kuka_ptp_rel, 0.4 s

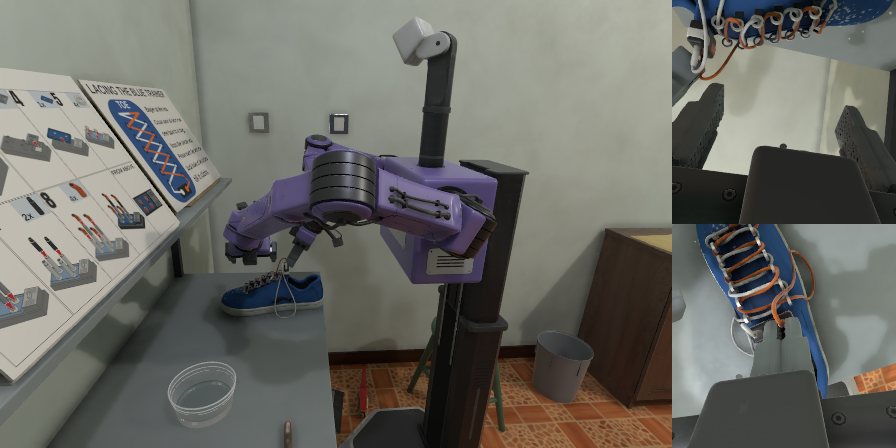R joints 108 37 68 136 -85 -99 145, 401 -98 136, 47 -10 -87, -21 -98 0, 4. L joints 117 28 51 101 -7 -31 117, 499 -41 177, 3 -76 -65, 100 4 0, 94. Torso joints 738. Base. Camera 379 862 567, -11 -94 -31, -99 10 2

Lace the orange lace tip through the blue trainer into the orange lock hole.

R: PTP_REL {A1 -0.10, A2 -0.46, A3 -0.73, A4 0.23, A5 -1.12, A6 -0.22, A7 1.50}
R: GRIP(0.0)
L: PTP_REL {A1 -0.04, A2 -0.09, A3 0.02, A4 -0.12, A5 0.04, A6 -0.07, A7 0.04}
